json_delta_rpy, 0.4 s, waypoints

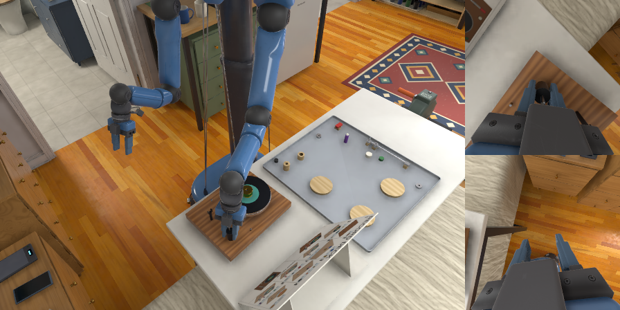R 524 -259 194, 38 -4 -92, -10 -100 0, 50. L 679 239 73, 26 0 -97, 1 -100 0, 27. Base. Camera 1207 511 1109, -62 -28 -73, -34 94 -6

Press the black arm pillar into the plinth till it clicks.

{"right": {"position": {"x": 0.8, "y": 0.2, "z": -0.5}, "rotation": {"roll": -0.1, "pitch": 0.0, "yaw": 0.0}}, "left": {"position": {"x": 0.8, "y": 0.8, "z": -1.4}, "grip": 0.43}, "base": {"forward": 0.1, "left": 0.0, "turn_left": 0.0}}
